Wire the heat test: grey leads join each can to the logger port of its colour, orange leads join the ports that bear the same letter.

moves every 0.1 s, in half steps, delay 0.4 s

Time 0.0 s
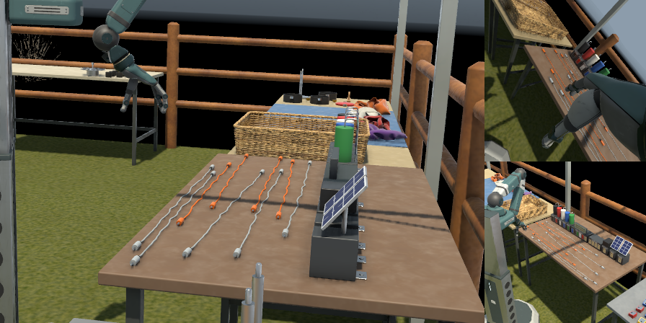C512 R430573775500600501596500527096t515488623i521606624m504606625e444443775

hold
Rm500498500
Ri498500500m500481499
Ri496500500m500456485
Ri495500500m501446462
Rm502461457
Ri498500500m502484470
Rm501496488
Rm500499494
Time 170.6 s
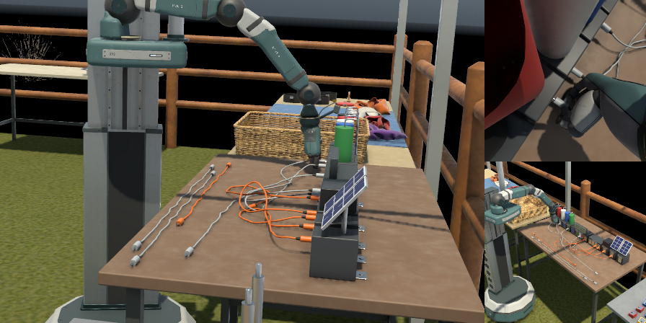C512 R569617811524578558485562423000t518536605i519556607m506545563e493499808

R524494498500502494500
R523494499
hold
hold
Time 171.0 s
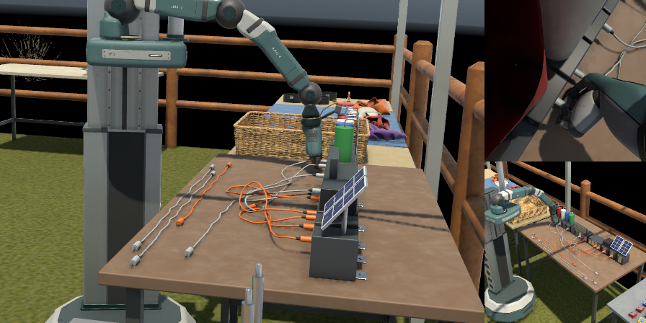C512 R570618811526578557484562423000t517536605i519557607m506545563e493500808

R507496501500500500500t502512494i502488493
R497498500t500501500i500498500
R496498502500500500500t500498500i499501500
R492498503t499496501i496503499
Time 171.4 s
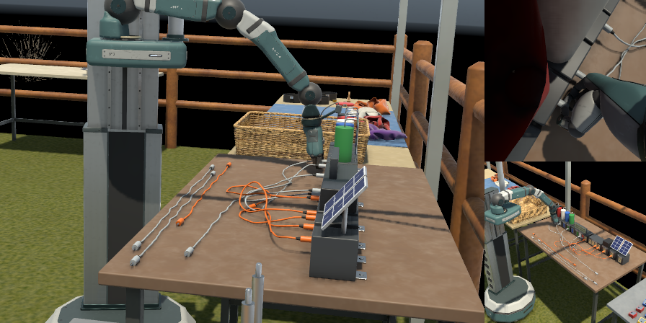C512 R572617811528577557484562423000t516536605i519557607m506545563e493500808

R482498505t499493501i498507499m500499502
R475492504t500493501i498507499m500499506
R476478499t501497500i499505500m500498507
R474464492t501500500i499501500m500499507
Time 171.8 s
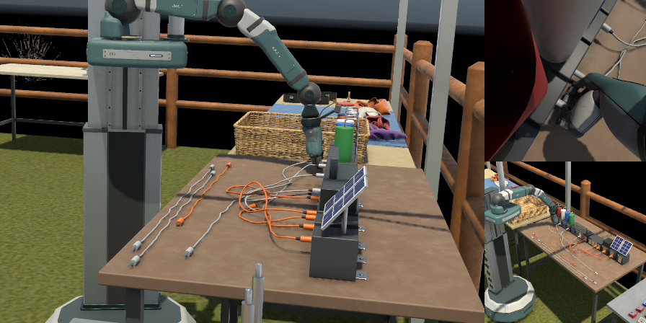C512 R571617811529577557484562423002t517535606i520558609m506545563e493499808

R466448487500502500500i500499500m500500505
R453438480m500500504
R446450450499498499500
R445470413496494496500
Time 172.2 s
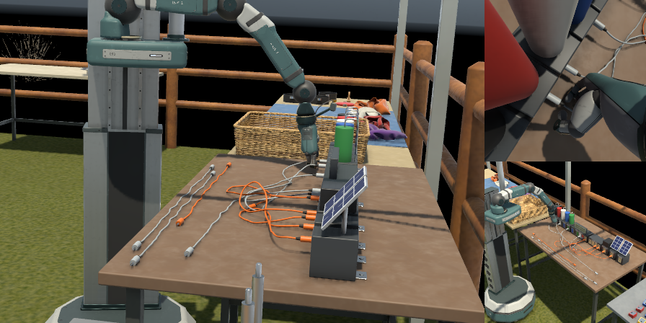C512 R567615811528577557484562423012t516528606i517566607m506544568e492493808

R448488389491484492500
R450498380488476489500
R453502380485470489500
R455502378480464489500
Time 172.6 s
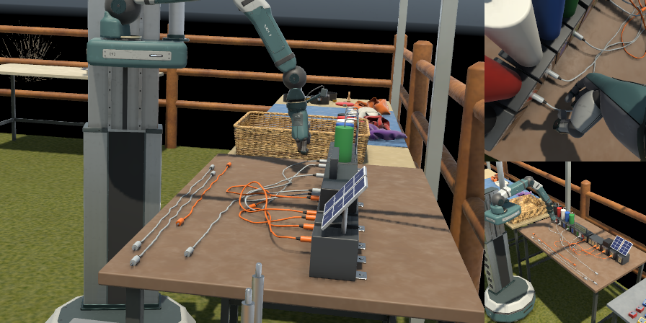C512 R557604805530577556484562423011t517528606i518565607m506543574e489476805

R455502376476460491500
R455500376474458492500
R452500379470456494500
R453500380467456497500
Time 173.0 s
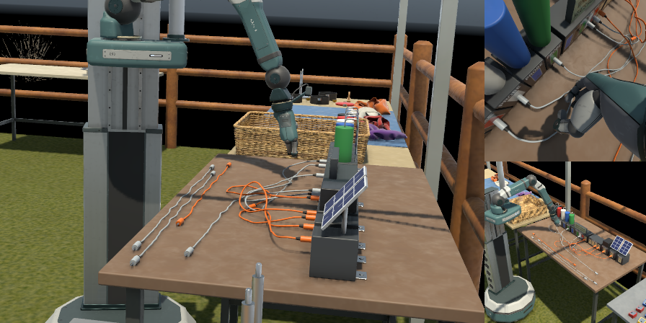C512 R547602780526580554502556417011t517529606i518565607m506543574e484470790

R453502380465456500500
R455502381463456501500
R455500381462458506500
R453500380462460508500
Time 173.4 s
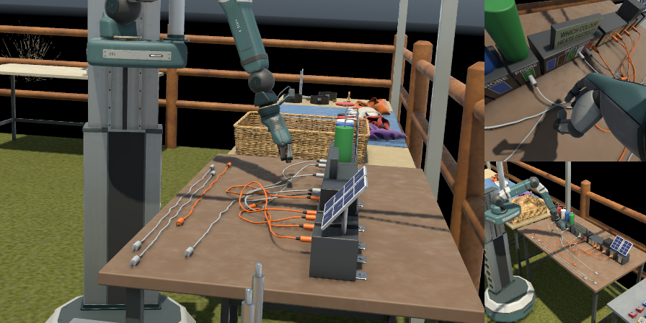C512 R537603753516588544532538413011t517529606i518565607m506543574e478470775

R453502380464464510500
R453504383465470511500
R455504387471476511500
R457506397473482511500
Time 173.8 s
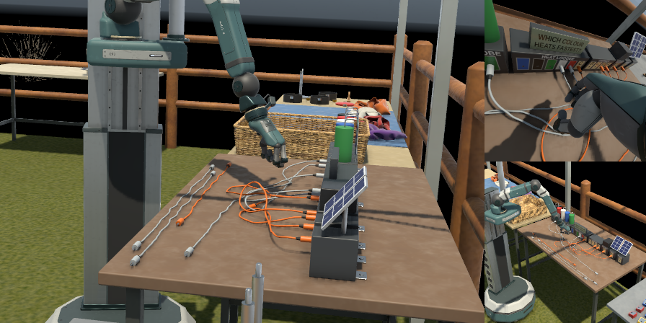C512 R527604727503598522559516421011t517529606i518565607m506543574e471472763

R466510419482490508500
R475516444492498503500
R485520467497502500500
R492522485
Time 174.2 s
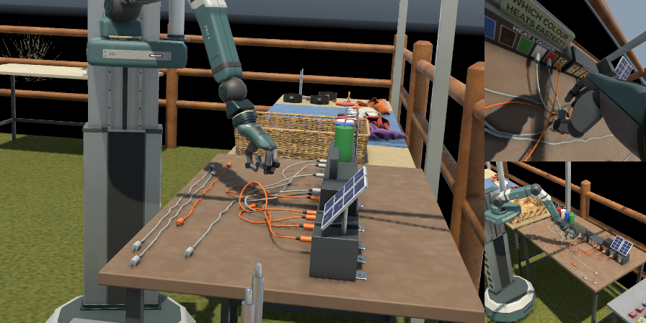C512 R518604700493600496576503435011t517529606i518565607m506543574e464477753

R497518494500502500500
R500508497
R497504500500500500500
hold
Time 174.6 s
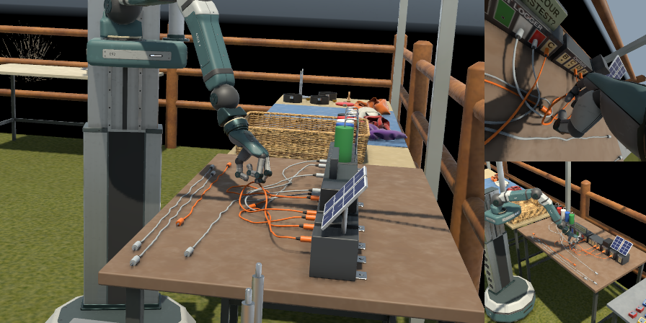C512 R512607687490599488578500437011t517529606i518565607m506543574e460483748

hold
hold
R504482498
R506464497
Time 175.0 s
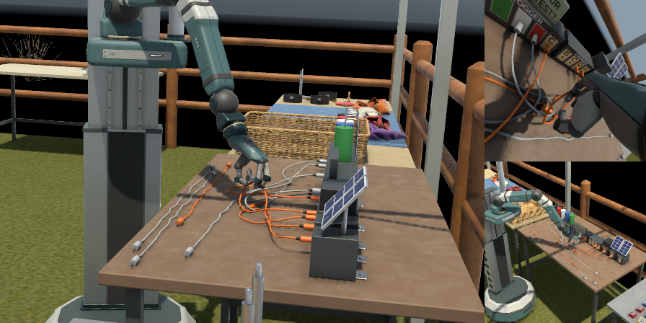C512 R512610686490599488578500437011t517529606i518565607m506543574e460486747

R506464497500498500500
R506472497
R503482497
R501490499500500500500
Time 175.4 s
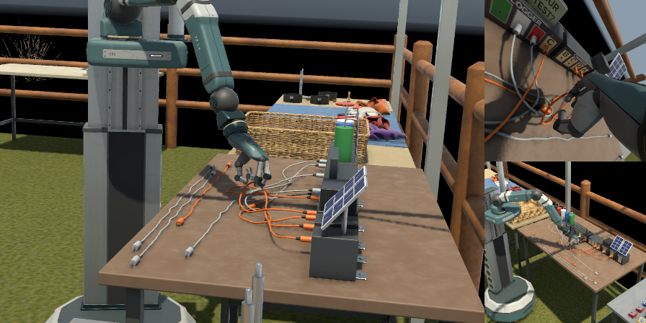C512 R512608686490599488578500437011t517529606i518565607m506543574e460485748

hold
hold
hold
Rt501500501i500501502
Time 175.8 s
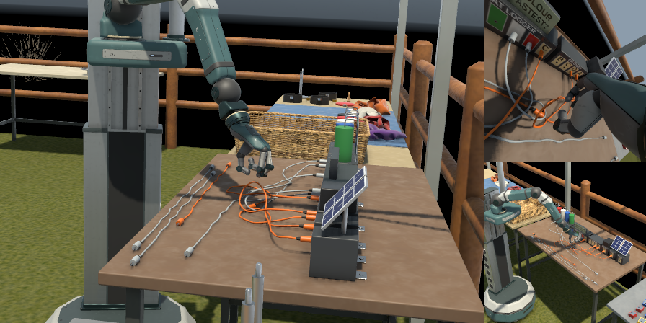C512 R513602685490599487578500437011t517529606i518565607m506543574e460480748

Rt501494509i498509511
Rt501479517i497524517
Rt500467515i498532513
Rt498468507i500525505
Rt498481500i501515498
Rt498491498
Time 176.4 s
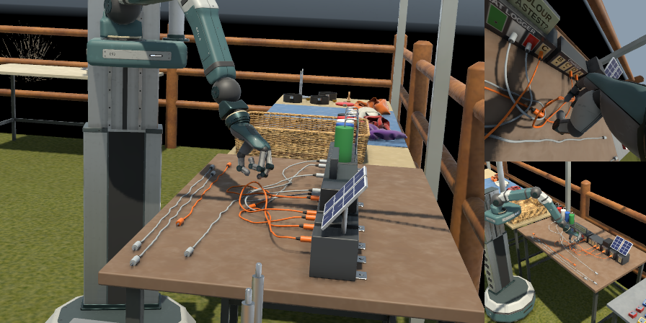C512 R513602685490599487578500437018t518525613i516572616m506543574e460480749

hold
hold
hold
hold
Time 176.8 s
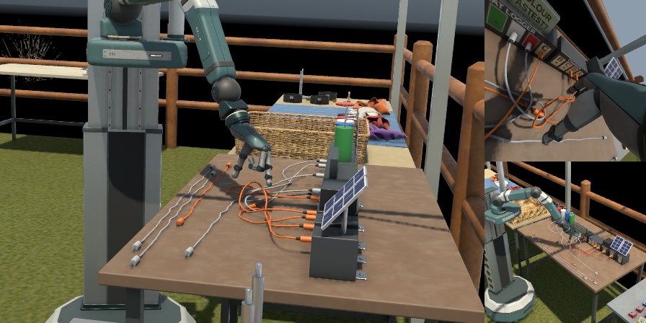C512 R513602685490599487578500437068t516490624i515602625m506543574e460480749

Rt500516501i500490500
R497498500t500517501i500489500
Rt500514501i500490500
R500500500t500513500i500490500
Rt500514500i500488500
Rt500512500i500489500
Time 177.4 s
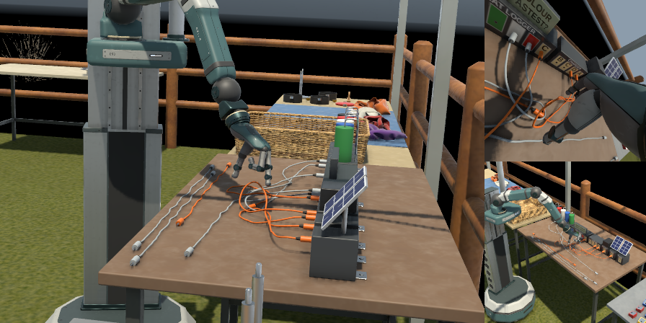C512 R513602685490599487578500437058t516497624i515595626m506543574e460480749

Rt500511500i500489500
Rt500509500i500488500
Rt500508500i500487500
R500502500t500509500i500494500
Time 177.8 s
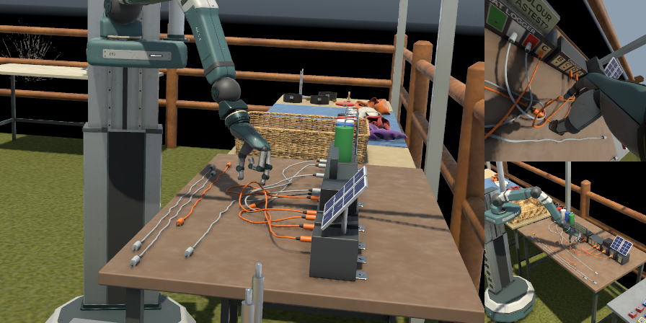C512 R513602685490599487578500437033t516514624i515581626m506543574e460479749

Rt500503500i500495500
Rt500504500
Rt500507498i501490497m500500499
Rt500502500i500499500m500501500
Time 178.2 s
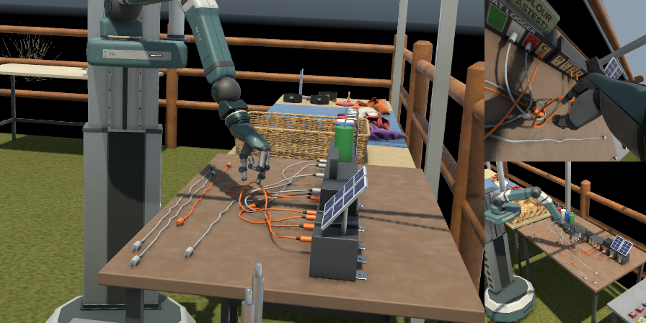C512 R513602685490599487578500437015t515525625i515566626m506543574e460479749

hold
Ri499504501m500500501
hold
R499502501
